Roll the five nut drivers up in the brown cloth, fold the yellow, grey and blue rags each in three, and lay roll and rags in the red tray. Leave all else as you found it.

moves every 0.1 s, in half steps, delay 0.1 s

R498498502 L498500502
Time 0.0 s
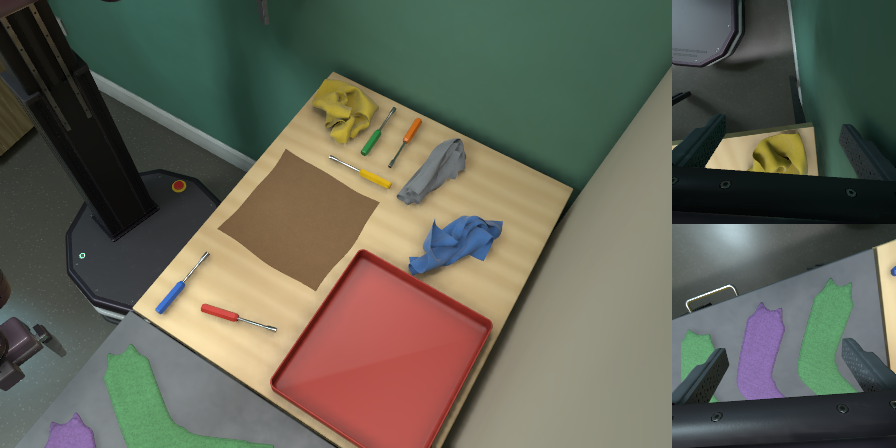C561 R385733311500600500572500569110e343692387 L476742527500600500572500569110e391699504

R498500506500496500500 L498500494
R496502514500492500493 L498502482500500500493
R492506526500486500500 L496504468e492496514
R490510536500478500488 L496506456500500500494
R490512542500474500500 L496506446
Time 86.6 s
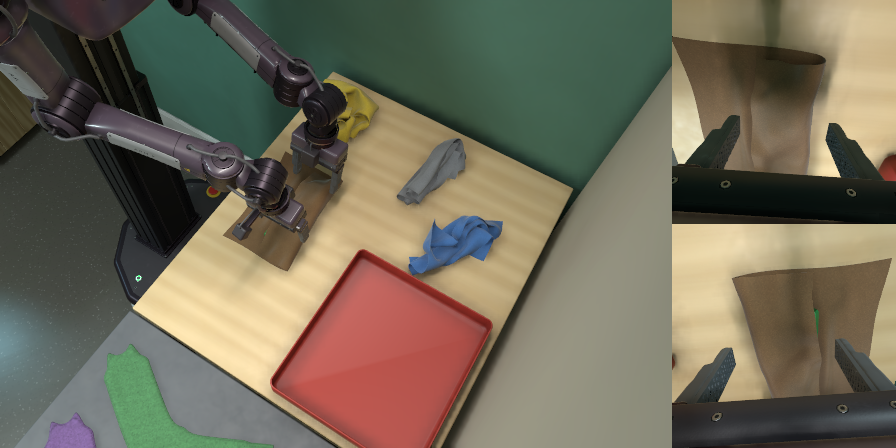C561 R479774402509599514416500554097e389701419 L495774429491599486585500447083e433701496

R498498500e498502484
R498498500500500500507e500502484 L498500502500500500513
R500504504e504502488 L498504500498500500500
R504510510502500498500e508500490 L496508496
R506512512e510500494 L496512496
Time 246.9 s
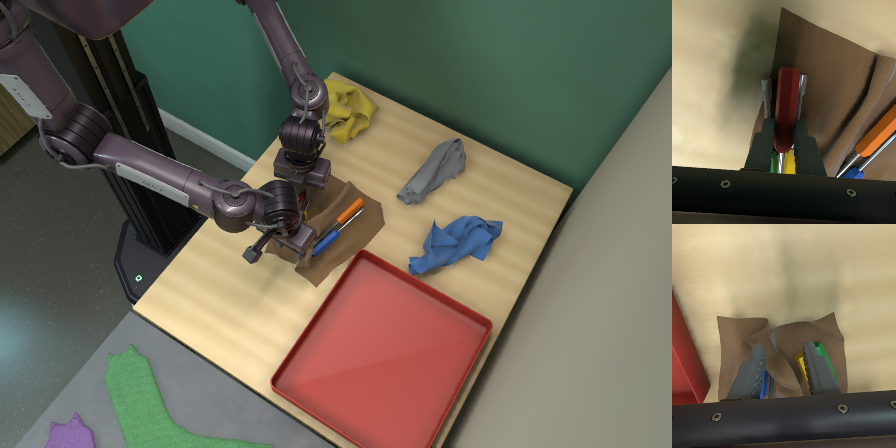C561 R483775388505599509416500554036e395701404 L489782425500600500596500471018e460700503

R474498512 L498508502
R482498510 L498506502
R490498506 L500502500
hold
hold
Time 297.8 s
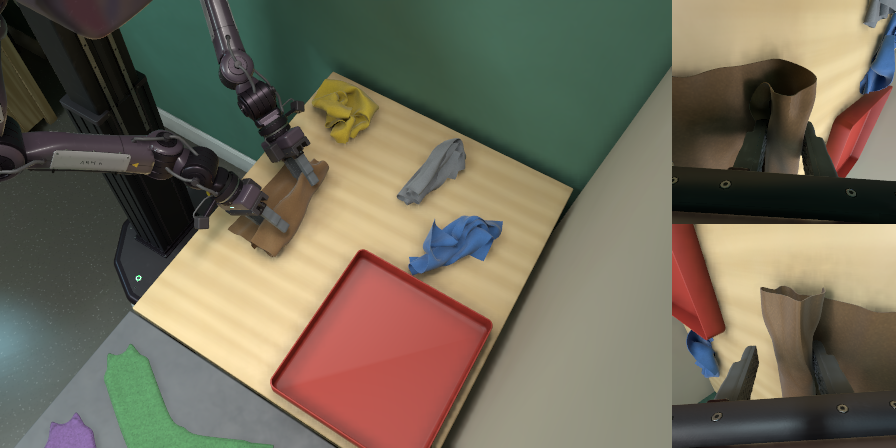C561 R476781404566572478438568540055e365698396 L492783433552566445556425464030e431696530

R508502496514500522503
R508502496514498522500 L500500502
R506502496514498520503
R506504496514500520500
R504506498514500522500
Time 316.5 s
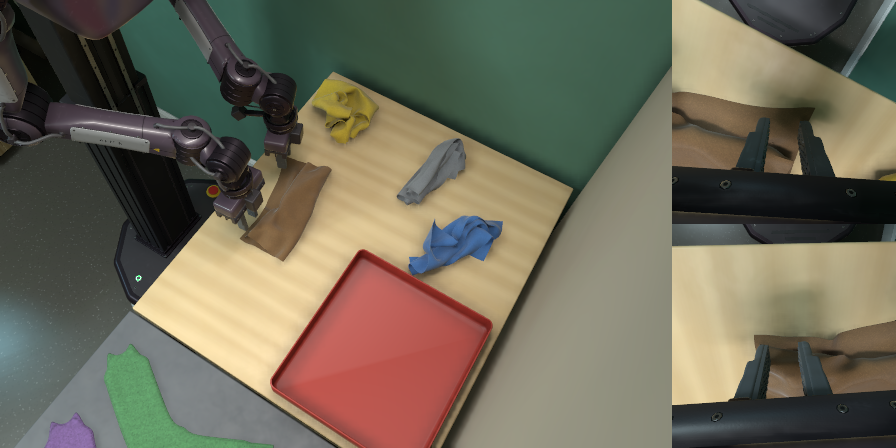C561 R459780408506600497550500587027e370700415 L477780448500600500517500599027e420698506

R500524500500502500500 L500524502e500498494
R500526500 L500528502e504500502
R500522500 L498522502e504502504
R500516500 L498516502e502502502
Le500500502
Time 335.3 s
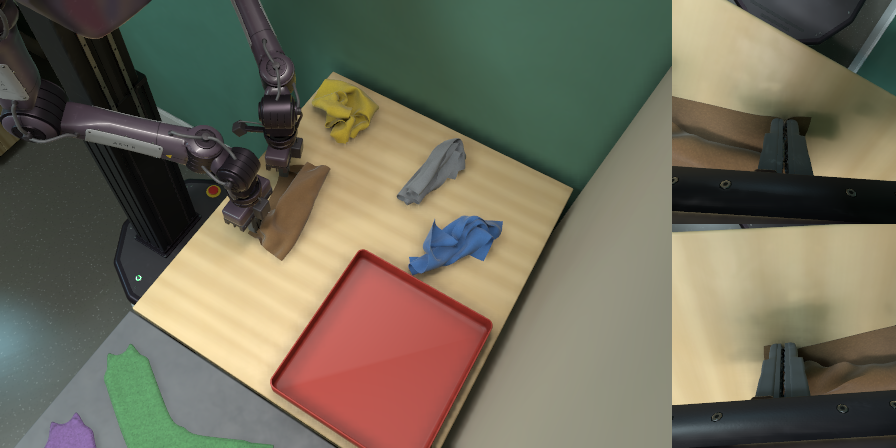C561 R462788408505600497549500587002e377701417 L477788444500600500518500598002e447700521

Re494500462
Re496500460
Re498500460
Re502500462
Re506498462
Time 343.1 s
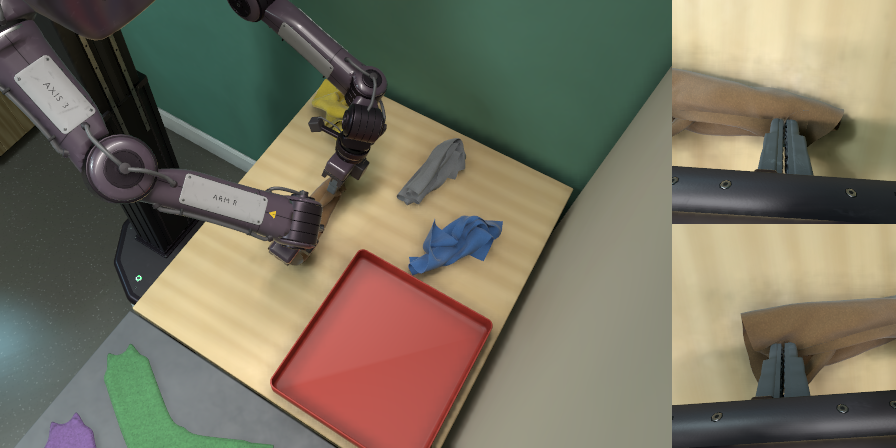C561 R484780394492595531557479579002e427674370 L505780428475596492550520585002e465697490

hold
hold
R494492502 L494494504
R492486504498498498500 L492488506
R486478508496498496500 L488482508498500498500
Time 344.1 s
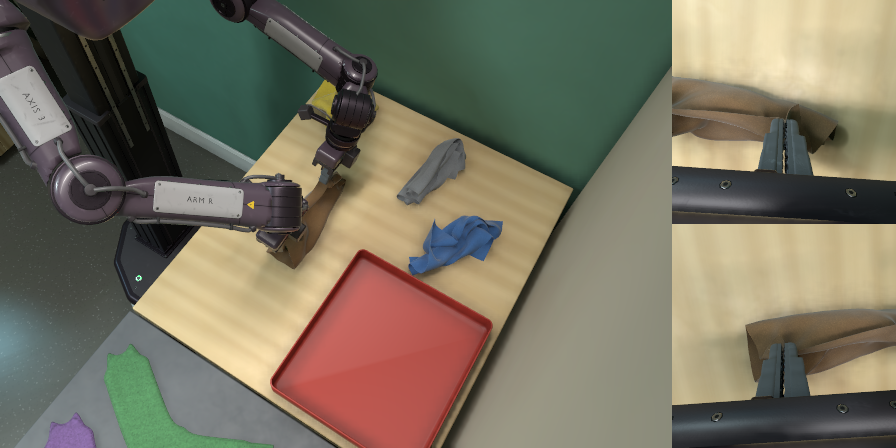C561 R479773397496596526556480581002e417674361 L500773431477597490550521584002e456700491

R472492518496500492500 L474494518496500494500
R470492520494500492500 L472494520496500492500
R470496520494500490500 L470496520494500492500
R470500520494500490500 L472498520494500492500
R472504518494500490500 L474504518494500492500
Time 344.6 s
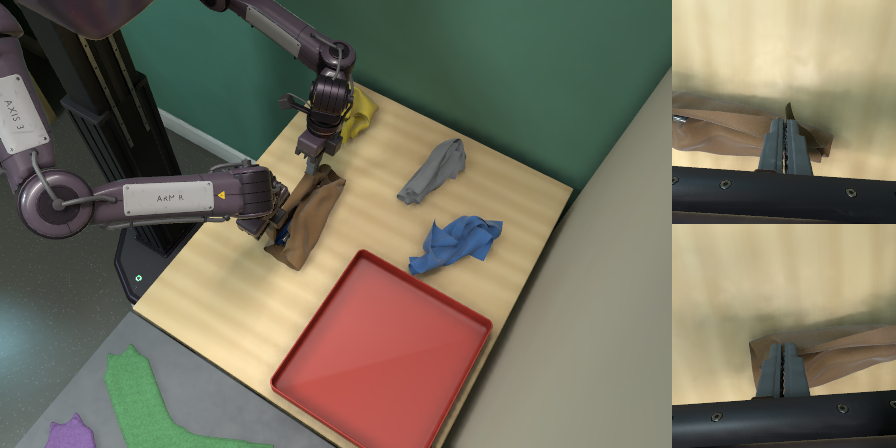C561 R471772402505598521554480582002e407675357 L492772435484598485551521583002e447701501

R474508518494500490500 L474508518494500492500
R474514518494500490500 L476514518494500492500
R474516516494500490500 L476518516494502492500
R474520516494500492500 L476520514494502492500
R480520512494500492500 L478520514494500492500
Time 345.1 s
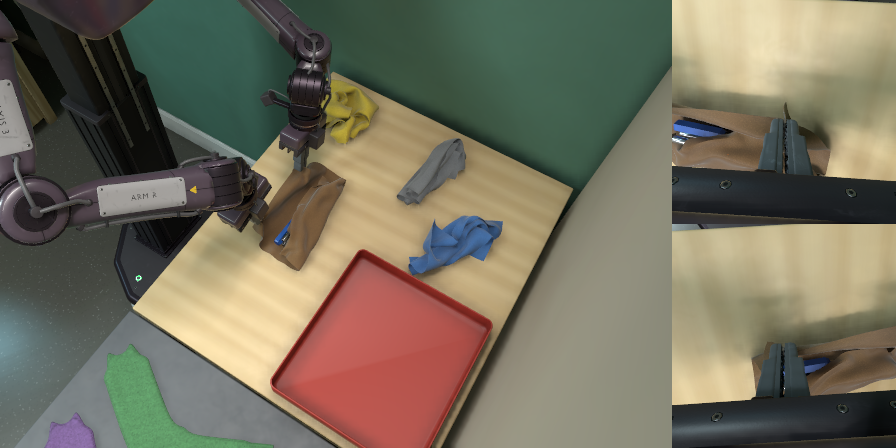C561 R464775406513598516552480583002e398677355 L486776440491598481553521582002e444700517

R482522512494500492500 L484522512496500494500
R484522510496500492500e492502500 L488522510496500494500
R488520506e496502500 L490520508496500494500
R494512504498500496500 L492514506
R494506504
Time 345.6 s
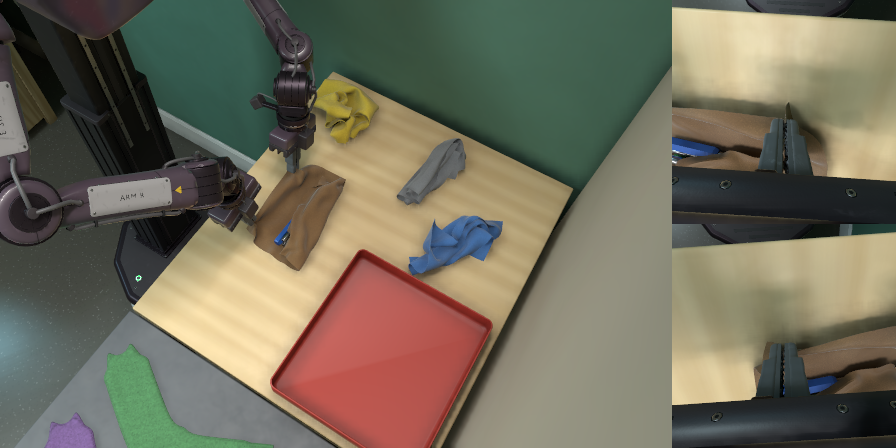C561 R460781409519597512551479584002e395678355 L482782442497597477554521581002e445698527

hold
hold
hold
R498504502 L496504502
R496510504498500502500 L494510504502500498500
R492516506496500502500 L490516508504498496500
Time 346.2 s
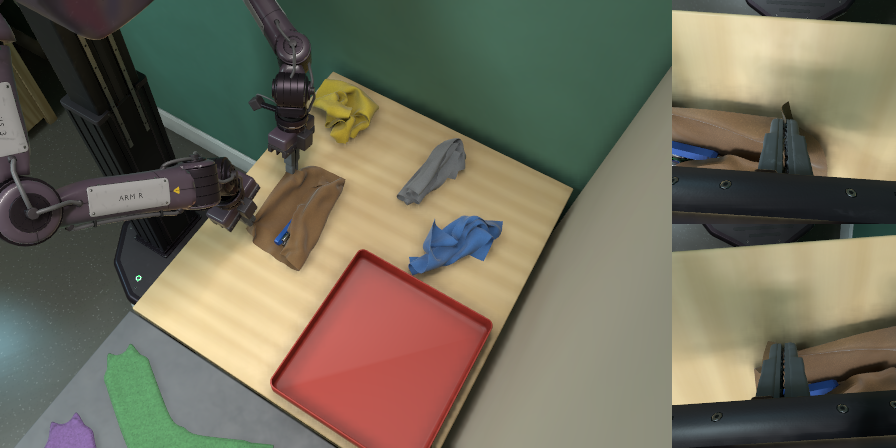C561 R460783409519597512551480584002e394679356 L481783442497597477554521581002e445698528

R490520508496500502500 L488518508504498496500
R490518508496500502500 L488516508504500496500
R492512504496500504510 L492510506506500496510
R496506500496500502507 L496506506506500498507
R496502498496500502514 L500502504504500498513
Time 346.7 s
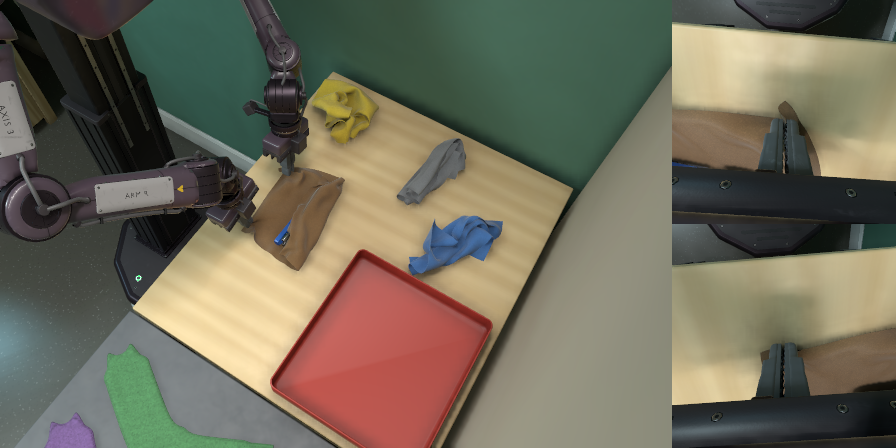C561 R458787410517598508551484584002e396681359 L479787444500598482554515583002e446697529

R494500496 L502500506
R494498494498502502516 L502500508502500500521
R494498494498502502500 L502500508502500500500
R494500494498500502510 L502500510504498498507
R494500494498500504500 L504500512
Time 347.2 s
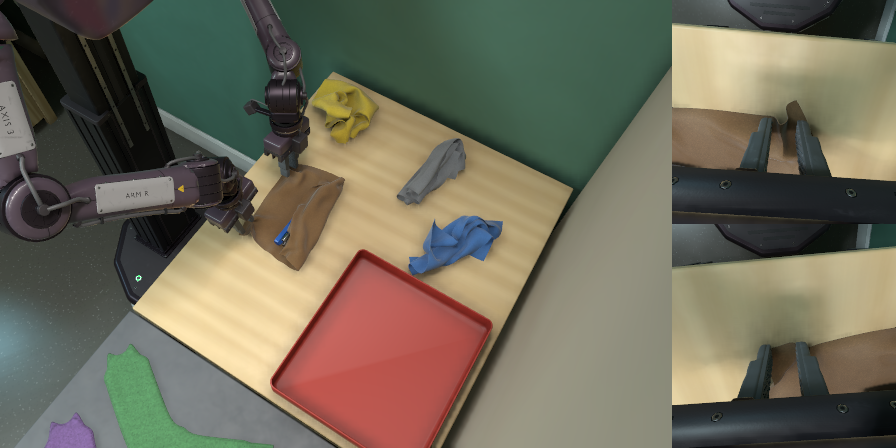C561 R457787409515599506552487584028e396682359 L480787445501599484554513583029e447697529

R494500492498500504505 L504502510502502500504
R494498494498494502500 L504500508502506500500
R496494492498488500500 L504496506502512498500
R500482492498478500500 L508482502502522498500
R504468490496470500500e516478482 L512468498502530496500
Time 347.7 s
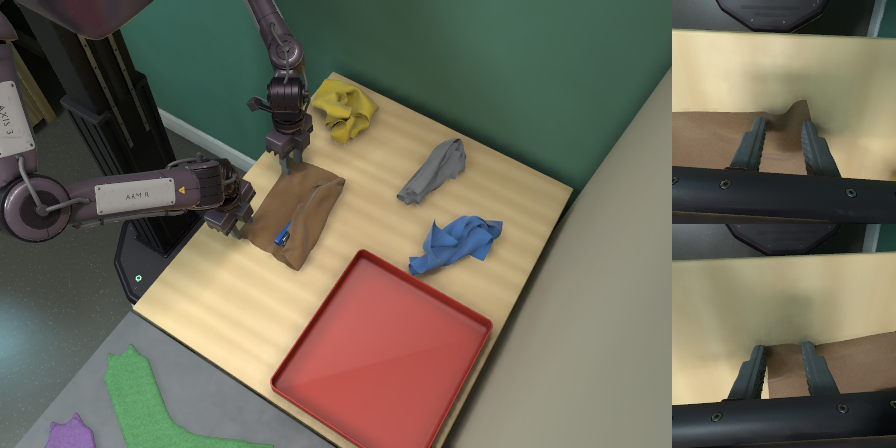C561 R456786407513599505547490588034e396681358 L481786448501599487559510580034e448697530

R510462488496466500500 L516462496502534496500
R512464486496466500500 L516464496502534498503
R512474490496466500500 L514472494500532498500
R512484492496466498500 L512484494500532496500
R512488492494466498500 L512488494500532496500
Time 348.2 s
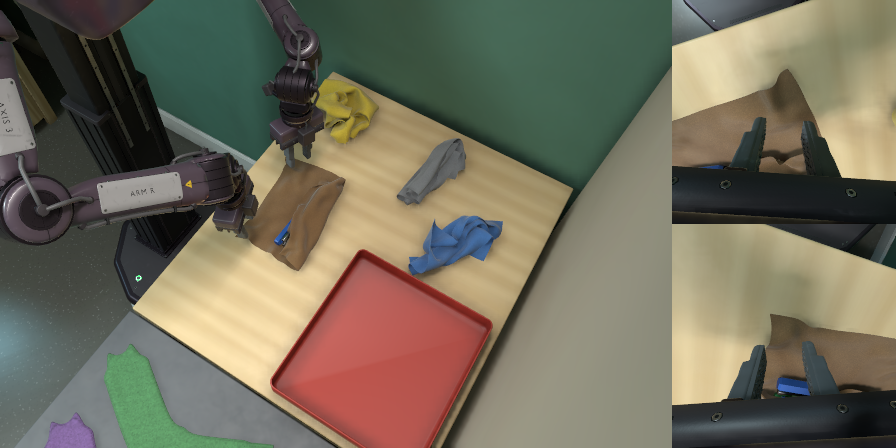C561 R459778403512599505516493598034e400675354 L486778446500599487581507558037e451697529

R514490492494466498500 L512490494500530496500e532498492
R514492492494466498500 L512492494500530496500
R514492490494466498500 L512492494500530496500
R512492492494466498500e522482494 L512492494500530496500
R514492490494466496500 L512492494500530496500
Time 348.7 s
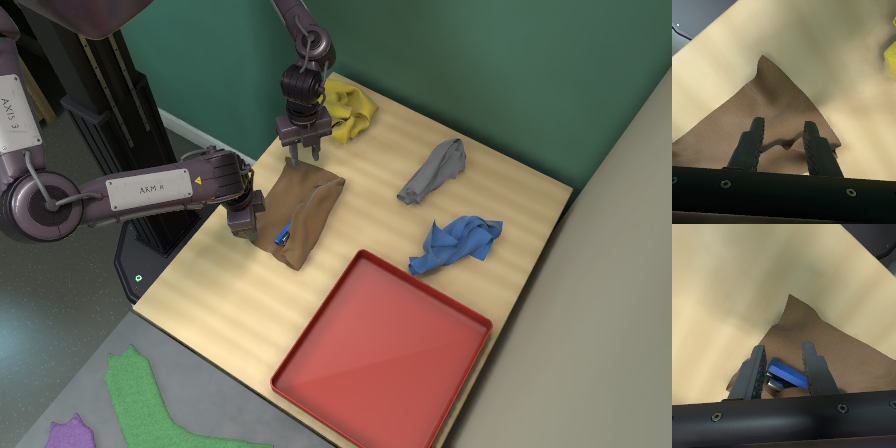C561 R463776401512599504483499599034e404672352 L490776444501599487595503532037e459696527

R514492490494466496500 L510492494500530496500
R514492492494466498500 L512494494500530494500
R518494490494468498500 L512494494500528494500
R518496490494468496500 L512494494500530496500
R516494490494466496500 L512494492500530496500
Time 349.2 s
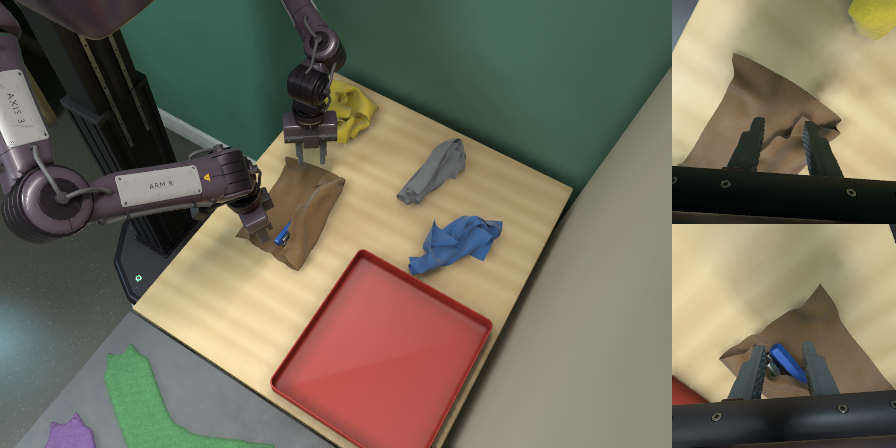C561 R468774398514599502453505588034e409668351 L493774442502599487600499504037e466695526

R516494490494466498500 L510496494500530496500
R516496488494466498500 L510496494500530496500
R518498490494466496500e524482500 L512496492500530496500
R518498490494468496500 L512498492500528496500
R516496492494472498500 L510498494500524496500
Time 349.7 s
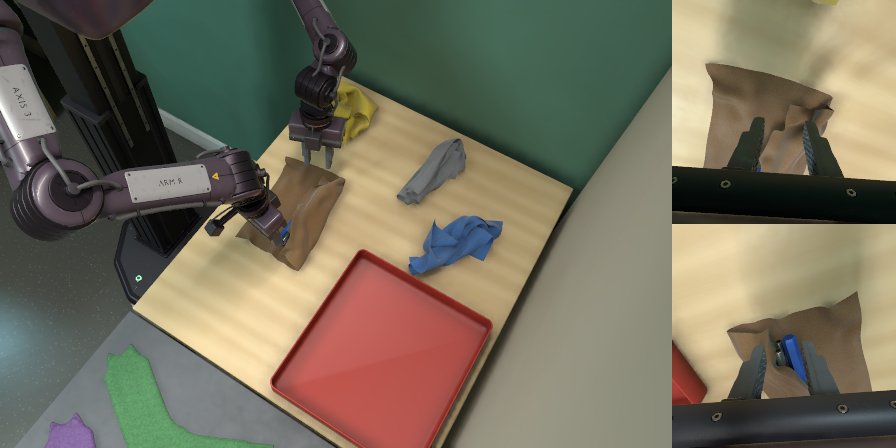C561 R473774395517599502427511568034e414664351 L497773440502599487597495475037e472693524

R510498494496478498500 L506498496500518496500
R506498496498484498500 L502498498500514498500
R502498498
hold
R498498500500500500500
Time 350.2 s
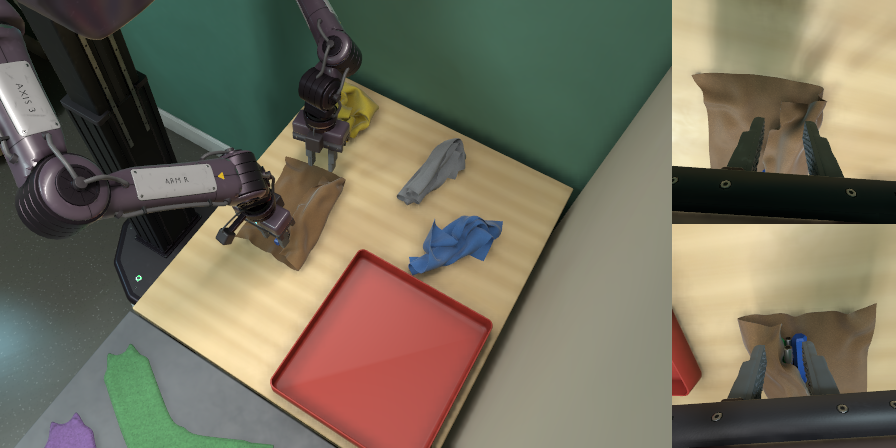C561 R476773394517598502418513556034e416662351 L499773439502599487592493462037e475692523

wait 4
L496498500
hold
L498500500
hold
hold
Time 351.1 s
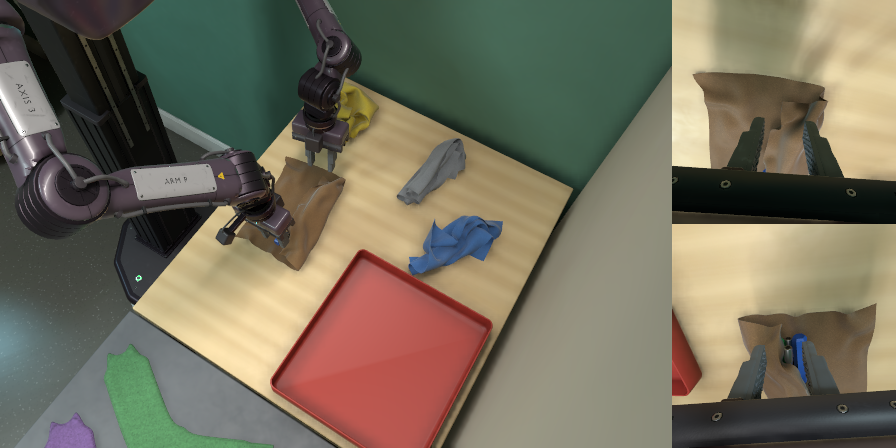C561 R476773393517598502418513556034e416662351 L498773439502599487593493463037e475692523

R504502498500500502503
R508506494500498506505
R514510488500498510500
R516514486500498512507
R516520486500498514500
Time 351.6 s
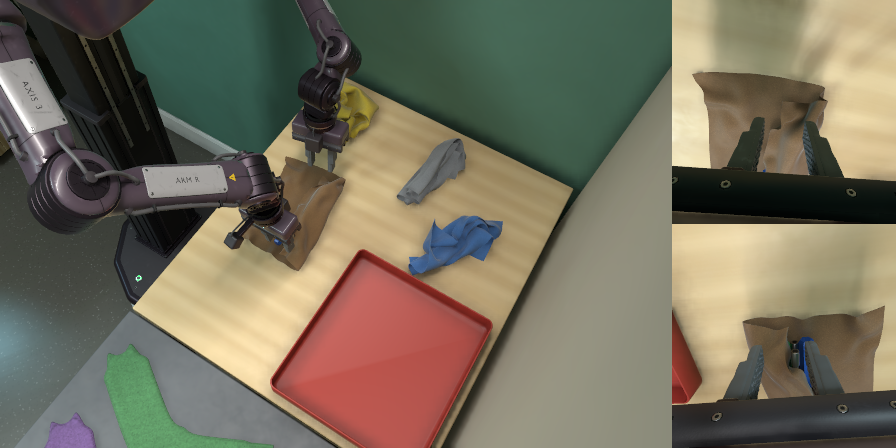C561 R478775392513599502417510555039e419662353 L498773439502599487593493463037e475692522

R512524490500498514500
R506526494500498510500
R500526498500498506500
R496528500
R498528500
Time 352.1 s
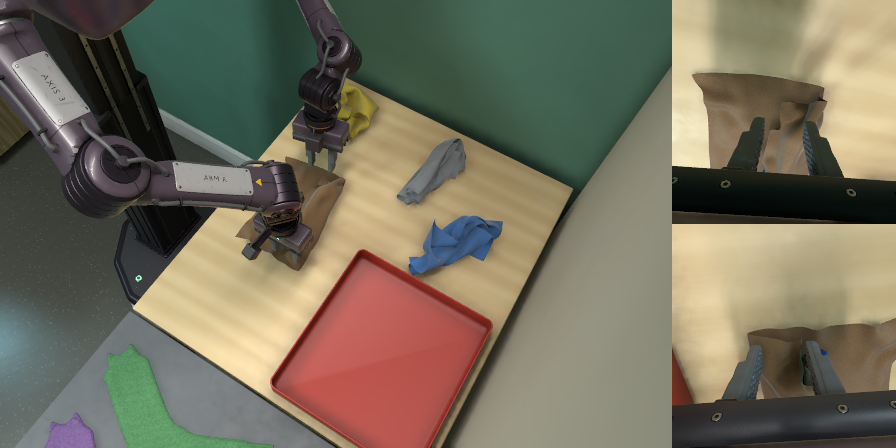C561 R481782390502600502415501553041e427666361 L498773439502599487593493463037e475692523

R498522500500500500500
R498516502 L498498500
hold
hold
hold
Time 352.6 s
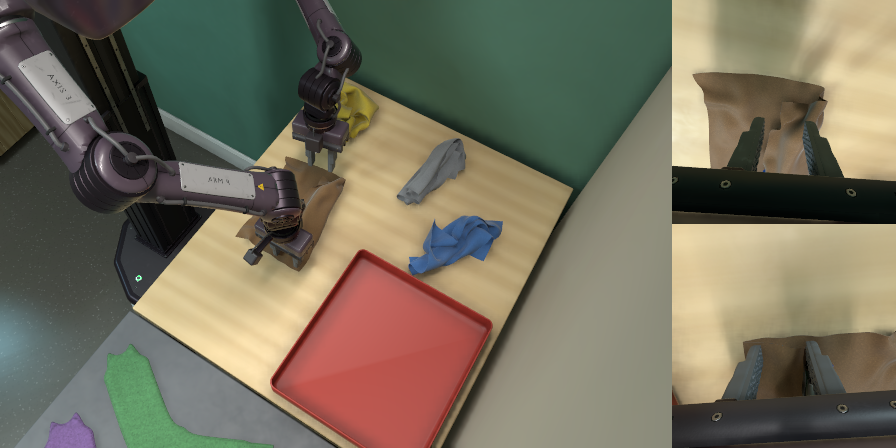C561 R481787390502600502415500553041e428669364 L498773439502599487593493463037e475692523

hold
hold
R498498500500500500497
R498500502500500500509
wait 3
R496498500500500500497
hold
R496498500500500500493
R496498502
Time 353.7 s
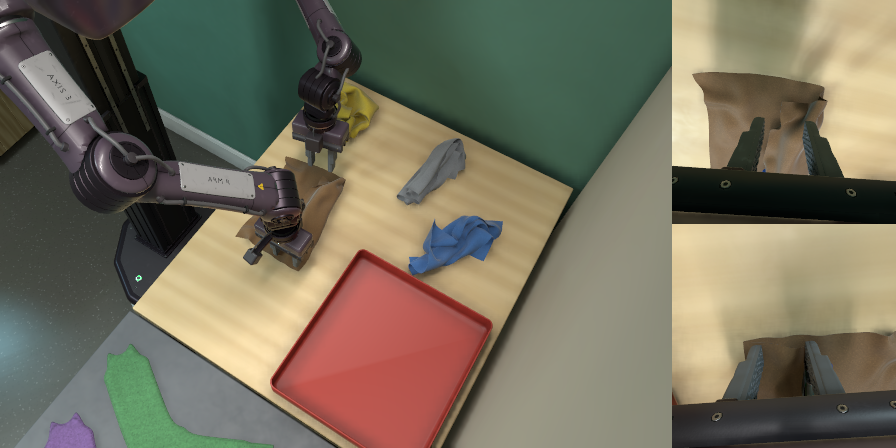C561 R481787390502600502415500553040e428669364 L498773439502599487593493463037e475692522

R496498502500500500490
R494498502
R494500502500500500495
R494500502
R494498502500500500496
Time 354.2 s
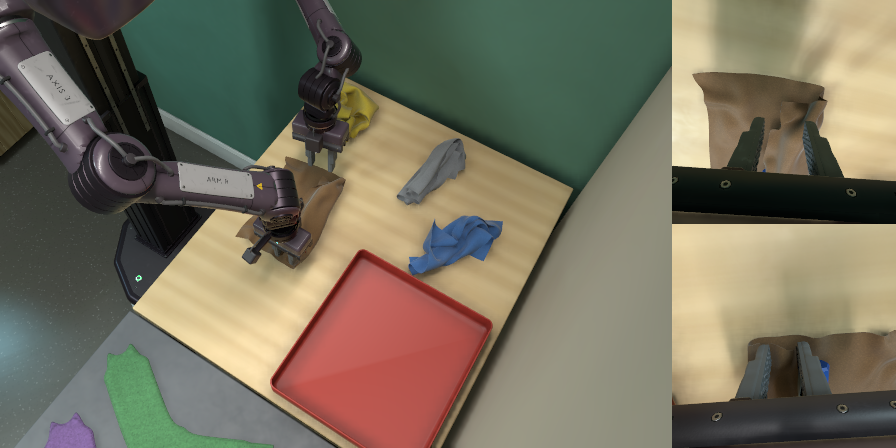C561 R480787390502600502415500553025e427669364 L498773439502599487593493463037e475692522

R494498504
R494500504502500500496
R494500504
R494498502500500500496
R492498502
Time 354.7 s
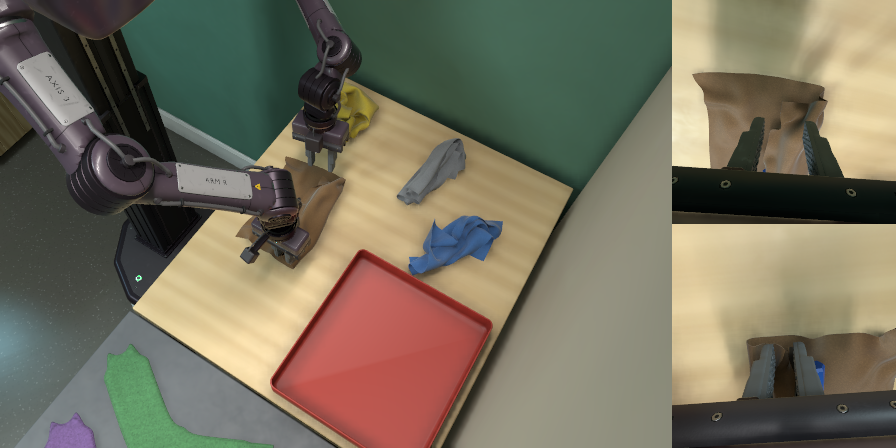C561 R479788391501600503415499553017e427669364 L498773439502599487593493463037e475692522

R492498504500500500495
R492498504
R494500504
R494500504500500498497
R494498504
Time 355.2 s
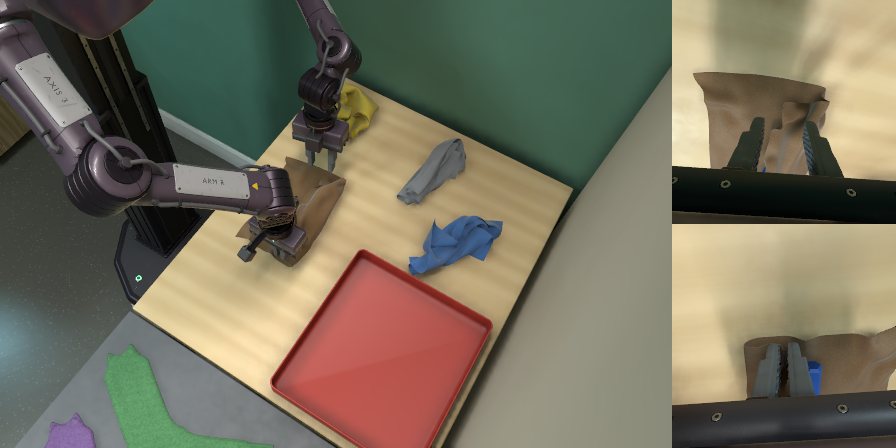C561 R478787392501600503415499553007e426669363 L498773439502599487593493463037e475692522

R492498502500500500500
hold
R496498502
hold
hold
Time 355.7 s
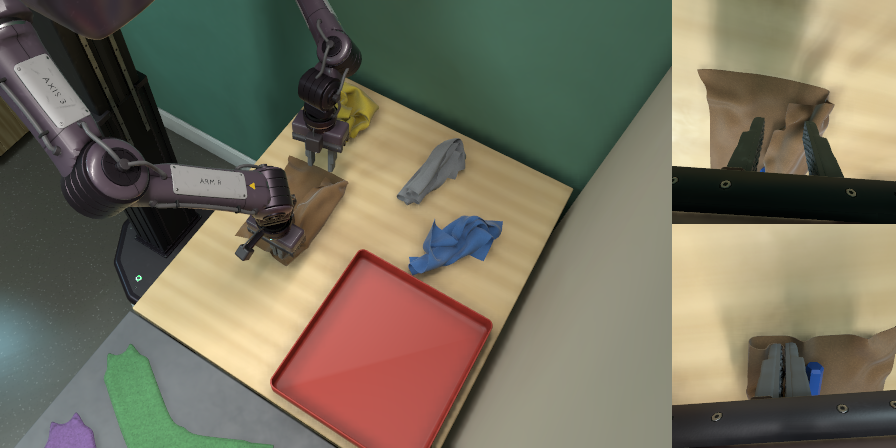C561 R477787392502600503415500553003e425669362 L498773439502599487593493463037e475692522

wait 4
R498496500498500498500
R498492500496500494500
R498488500494500490500
R498484498492500486500e490488480
R498480500492500484500
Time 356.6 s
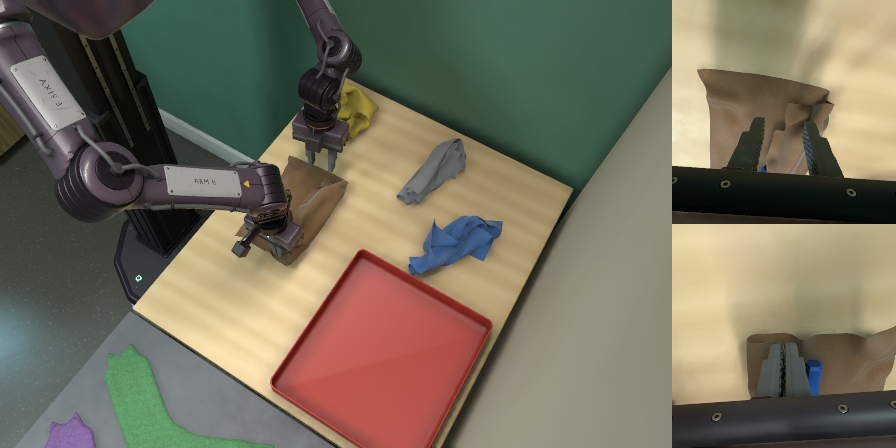C561 R477786392507600500416506553003e424668360 L498773439502599487593493463037e475692522

R498480500490500482500
R498482500490500484500
R498484500492500486500
R500486500494500488500
R498490500496500492500
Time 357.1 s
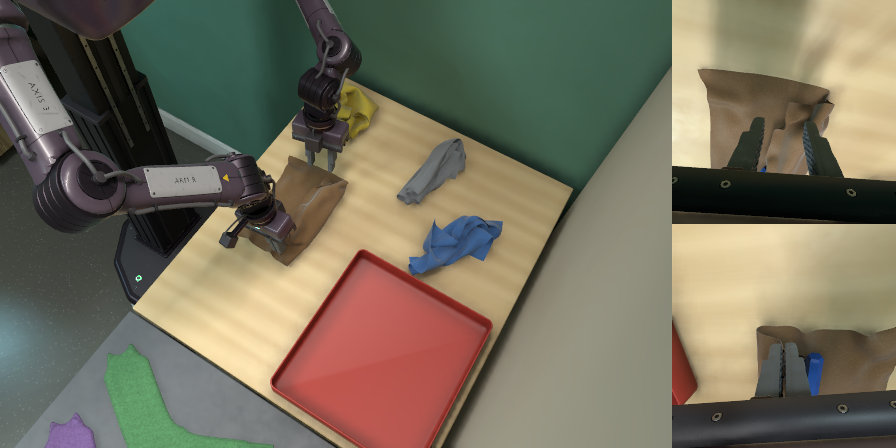C561 R477781392522597492418523552003e420666355 L498773439502599487593493463037e475692522

R498494500498500496500
hold
hold
R496496502498500496500
R496494502496500492500
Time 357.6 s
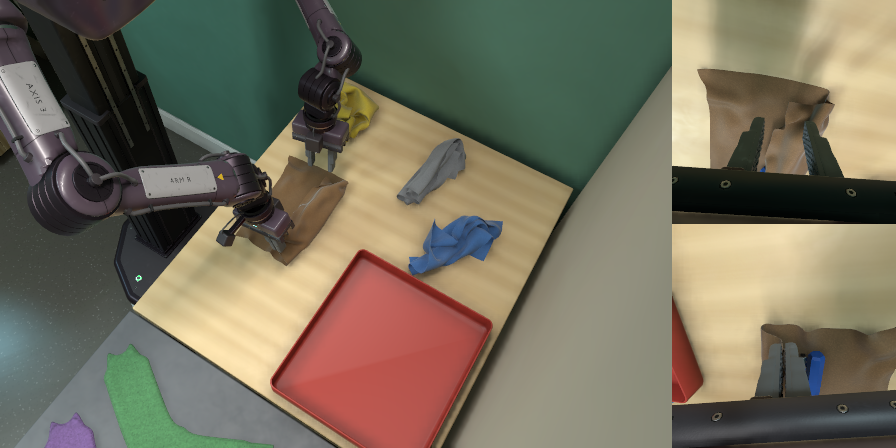C561 R477780392525596490419526552003e418665354 L498773439502599487593493463037e475692522

R492492502494498488500
R490492502492498484500
R490494504490500482500
R492498504490500482500
R492502504490498484500
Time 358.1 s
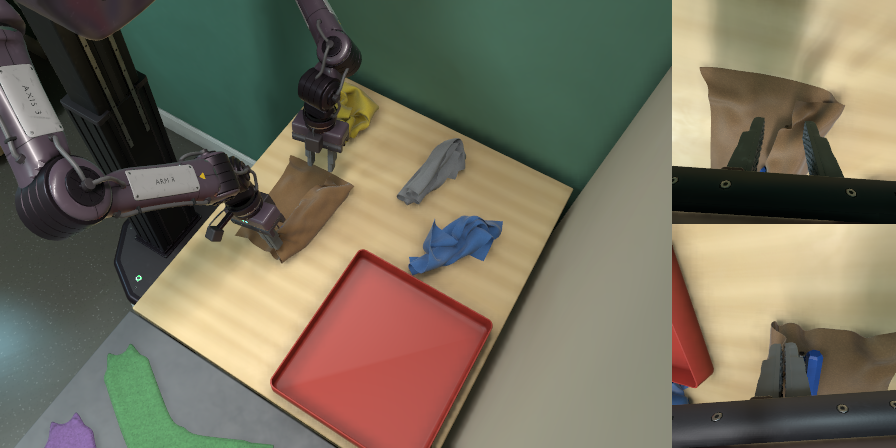C561 R475778393537591484423540549003e416665352 L498773439502599487593493463037e475692522

R492502506492500486500
R492502504494500490500
R494504502496500494500
R496502502498500496500
hold
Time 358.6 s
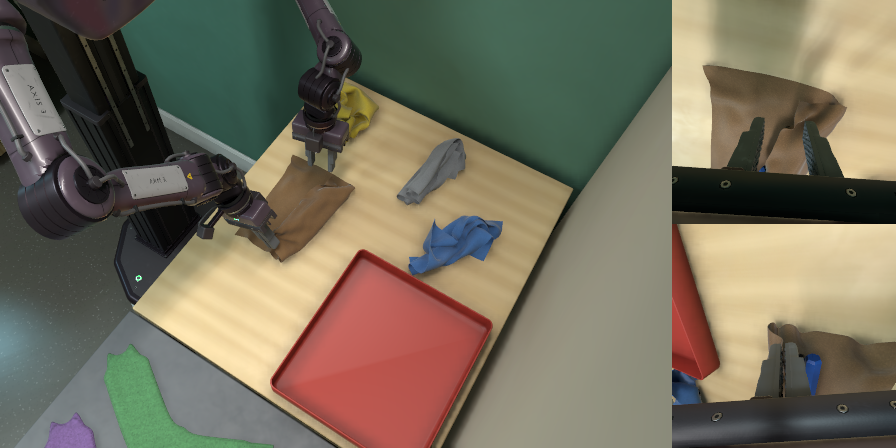C561 R474779393546586479427550546003e416666353 L498773439502599487593493463037e475692522

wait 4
R500498502500500500506
hold
R498498502500500500511
hold
R496498502500500500506
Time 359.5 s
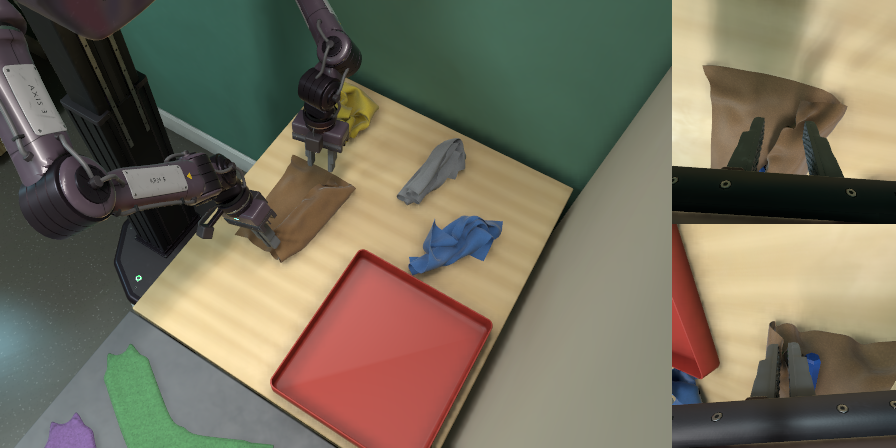C561 R474779394546586479427550546014e416666353 L498773439502599487593493463037e475692522

hold
R496496502502500500506
R492494504504500502500 L496500502500502500500
R488494506504500504507 L494500504500504502500
R480492512506500508500 L488502510502504502500
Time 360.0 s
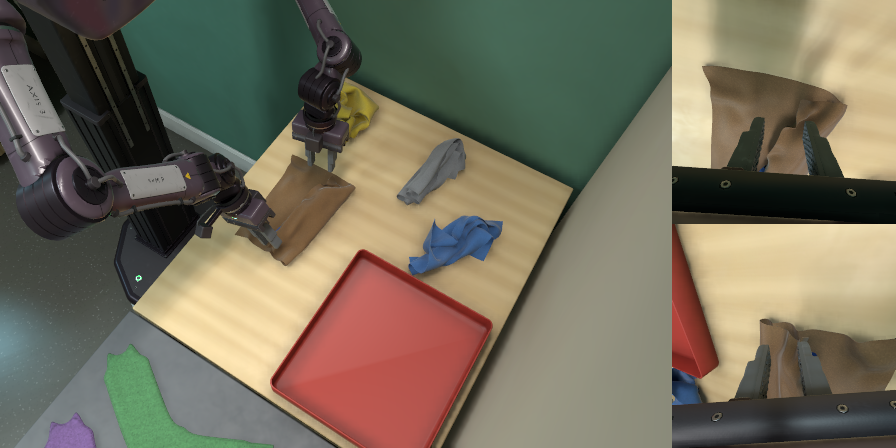C561 R473779394545587480426549547026e415665352 L498773439502599487592493462037e475692522

R472490518508498510504e492492492 L482504514502504502500
R470488520510498512500 L476506516502506502500
R472490518512500516500 L474504516502506504500
R474490516516500520500 L472504516502504504500
R478492516518500522500 L474504518502504504503
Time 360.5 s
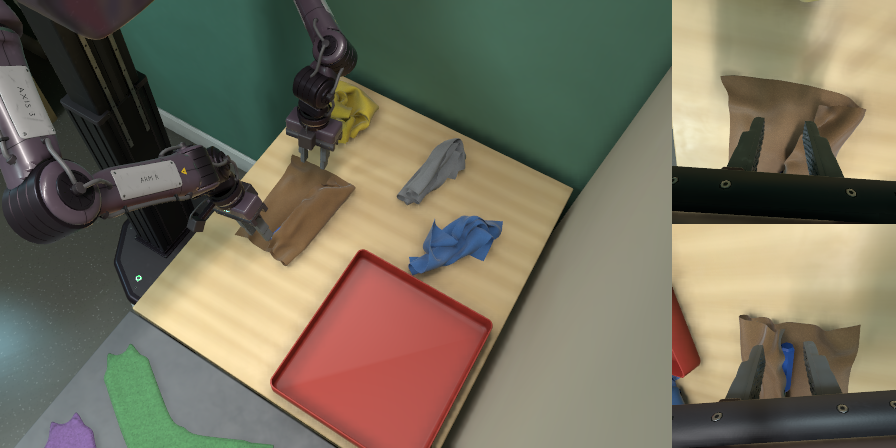C561 R466776398536593488421537550037e412664350 L493775443498599489590497458037e474692524

R480492514516500524500 L474504518502504504500
R482492512514500522503 L474502516502504502500
R486494510512500516500 L478502514502504502500
R490496506508500512500 L484500512
R494498504
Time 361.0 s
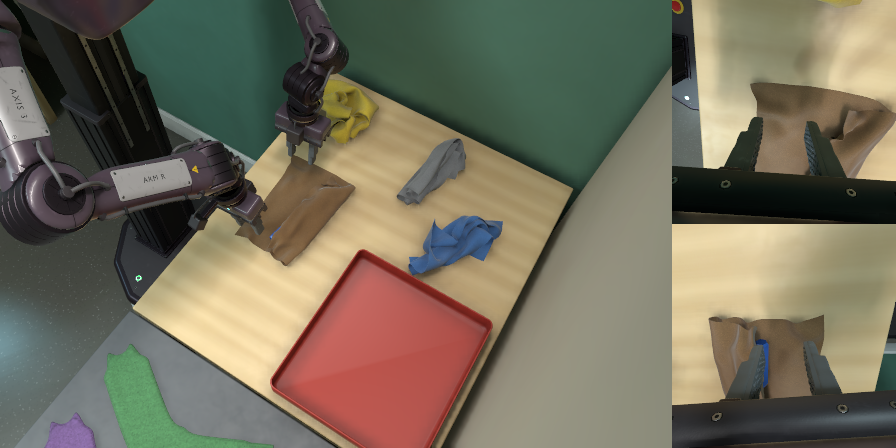C561 R461775402517599502416514553037e411664349 L487776447495599491589500454040e473692527

L496500502
hold
hold
R498498500 L498498500
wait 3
R498506502502500502500 L498504502502502500500
